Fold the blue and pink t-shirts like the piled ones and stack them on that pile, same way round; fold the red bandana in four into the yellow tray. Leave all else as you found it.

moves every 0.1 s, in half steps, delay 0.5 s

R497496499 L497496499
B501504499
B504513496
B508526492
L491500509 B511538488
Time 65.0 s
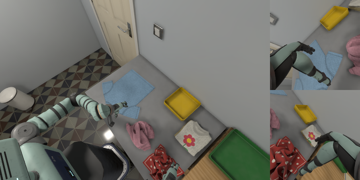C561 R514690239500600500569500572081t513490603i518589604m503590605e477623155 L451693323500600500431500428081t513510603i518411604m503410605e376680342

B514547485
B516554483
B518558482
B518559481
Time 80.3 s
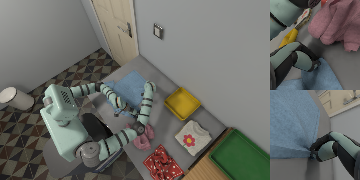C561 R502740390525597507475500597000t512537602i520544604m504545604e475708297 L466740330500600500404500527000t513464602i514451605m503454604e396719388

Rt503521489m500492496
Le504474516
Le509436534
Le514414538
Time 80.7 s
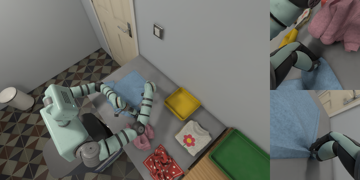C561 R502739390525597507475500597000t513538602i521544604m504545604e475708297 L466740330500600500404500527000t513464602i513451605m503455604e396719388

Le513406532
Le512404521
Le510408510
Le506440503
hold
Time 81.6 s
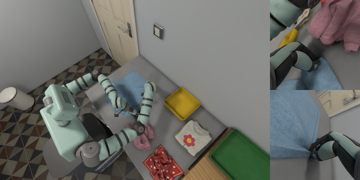C561 R502739390525597507475500597000t513538602i521544604m503545604e475708297 L466740330501600500404501527000t513464602i514451605m503455603e400691396

R497494499496498497500 L497472502499504498500
R496490500496498497500 L493470504497506499500
R496488500498498497500i496485492 L491468505497506499500
R496486500498498497500 L491468505498506497500
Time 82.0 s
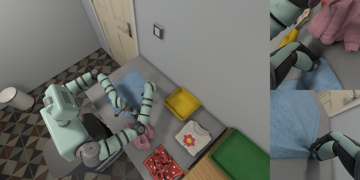C561 R502739390525597507475500597000t513538602i521544604m503545604e475708297 L466739330500600500404500527000t513464602i514451605m503455603e400688396

R494486501495498496500 L489466509498506497500
R493486504495498496500i499484492 L486466512497508499500
R493488504495498496500 L484464516496508497500
R493488504495498496500 L480464518496508497500
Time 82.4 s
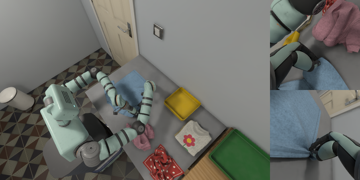C561 R502739390527596505474503596000t513538602i521544605m503545604e475707298 L466734331501600498405502531000t513464602i514451605m503455603e399686398

R491486505495498496500 L478466522498508497500
R490486506495498496500 L475466525498508497500
R488488507495496496500 L472470527496508497500
R489488509495496496500 L469472531496510497500
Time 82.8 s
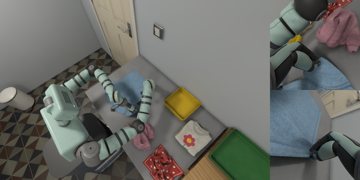C561 R501736391529596502472506596000t511539602i517544605m503545604e475705300 L464727333503600496407504536000t513464602i514451605m503455603e396683401

R489490509495498496500 L467478535498510497500
R487492510495498496500 L467480535498510497500
R487492510494496497500 L465486536496510497500
R487492510494496497500 L462490539498508497500
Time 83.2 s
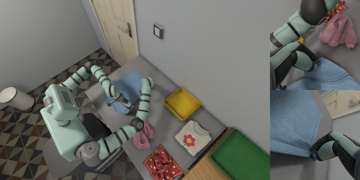C561 R500734392532595499471511595000t511539602i517544605m503545604e474703302 L459720338506600494409507541000t513464602i514451605m503455603e390680407

R485494510494498494500 L462494539498508497500
R486498508494498494500 L463500536498510497500
R488498507495496496500 L464506538496510497500
R489498509495496496500 L468508534498510497500
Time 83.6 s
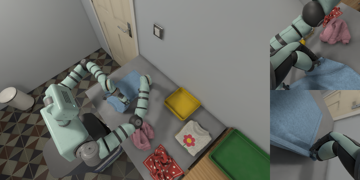C561 R498733395535594496468516594000t511539602i517544605m503545604e471700307 L451715347508599491413511549000t513463602i514451605m503455603e378680416

R491498505496498497500 L480504518
L493500504
hold
hold
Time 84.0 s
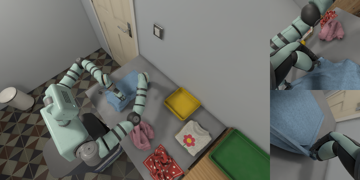C561 R495732398539592493467521592000t511539602i517544605m503545604e469697311 L444716356510599488417515554000t513463602i514451605m503455603e365683423

hold
hold
R497494495
R496494493 L500498496
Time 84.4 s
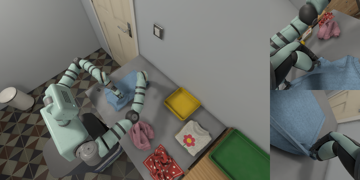C561 R494733399540591491466523591000t511539602i517544605m503545604e467697313 L441716359511599488419516556000t513463602i514451605m503455603e362684424

hold
hold
hold
R498496497 L499496498
hold
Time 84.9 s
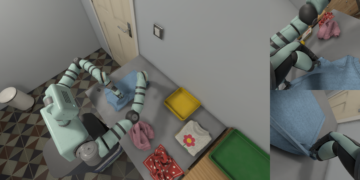C561 R494732399540591491466523591000t511539602i517544605m503545604e468697312 L441717359511599488419516556000t513463602i514451605m503455603e362684424

R496498500499498498500 L489504509499504498500
R491500505496498497500 L476514523498506497500
R490502506494498497500 L473520529497508495500
R489502504495498496500 L473524526498510497500
R490504503495496496500 L476526523498508497500
R494504501495496496500 L480526518498508497500
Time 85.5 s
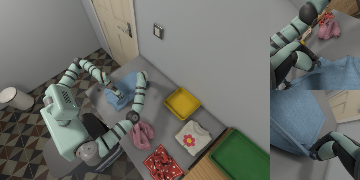C561 R494732398540591491466523591000t511539602i517544605m503545604e468697312 L441716359511599488419516556000t513463602i514451605m503455603e362684424

R494504501495498496500 L485528515498508497500
R494504501496498497500 L488528511499506498500
R495504498496498497500 L489526509499506498500
R496504497496498497500 L492524507498506497500
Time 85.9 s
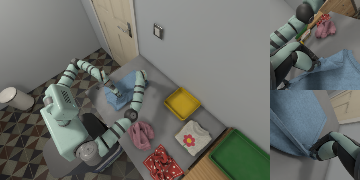C561 R492733400542590489465528590000t511539602i517544605m503545604e464695316 L436722365513598485423520561000t513463602i514451605m503455603e351689426

R496504497496498497500 L495522503498506497500
R495502496496498497500 L494522501501506497500
R497502495 L496520500501506497500
R497502495497498499500 L499518498
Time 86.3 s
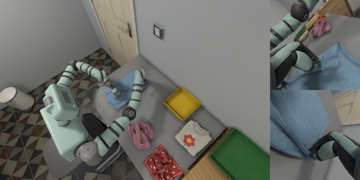C561 R492735401545588486464532588000t511539602i517544605m503545604e462694319 L433728369515597483427523565000t513463602i514451605m503455603e346694427

L499512498500502500500
R499498494499500498500
hold
R499496494
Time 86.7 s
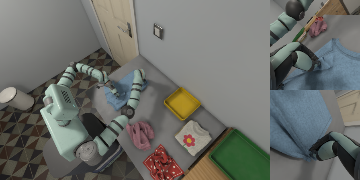C561 R491737402546587484463535586000t511539602i517544605m503545604e460694320 L431734370517597481431525568000t513463602i514451605m503455603e344699426

hold
R499494494 L502490495
R500494491 L503482494
R501492490 L506476490
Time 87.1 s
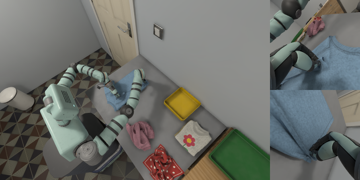C561 R491737402547587483463536586000t511539602i517544605m503545604e459693321 L431737370517597480432526569000t513463602i514451605m503455603e344700426

R501492490 L507474487
R500490488 L508472486
R502490487 L508470486499500498500
R503490489 L510468485
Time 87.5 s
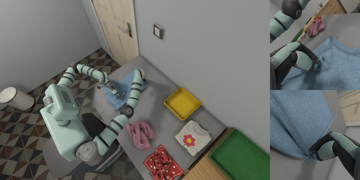C561 R492737402547587483463536586000t511539602i517544605m503545604e459693321 L432735370517597481432526569000t513463602i514451605m503455603e344699426

R503490489 L511468483
R504488486 L514468481
R506488485 L517468477
R506486485 L523464471
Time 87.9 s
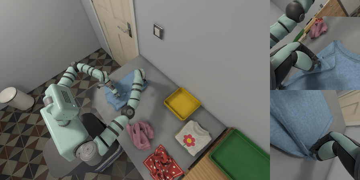C561 R492736400547587483463536586000t511539602i517544605m503545604e460694320 L433730368517597480432526569000t513463602i514451605m503455603e346697426

R507486484 L525462468
R507488484 L527464467
R506488485 L524470469
R503490489 L515480478
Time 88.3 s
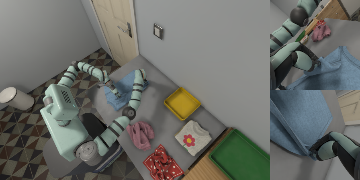C561 R494734399547587483463536586000t511539602i517544605m503545604e463694318 L437723364517597480432526569000t513463602i514451605m503455603e352693426

hold
R495500498 L493504504
R491502505 L484518513
R488504507 L481526520
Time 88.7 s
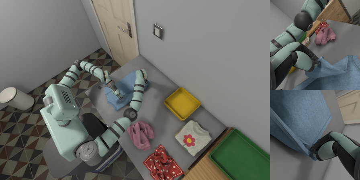C561 R496732396547587483463536586000t511539602i517544605m503545604e465694316 L442716357517597480432526569000t513463602i514451605m503455603e361690424

R486506508 L479530521
R490506506 L480530518
R492504502 L484530513499500498500
R493504499 L488528511495500496500
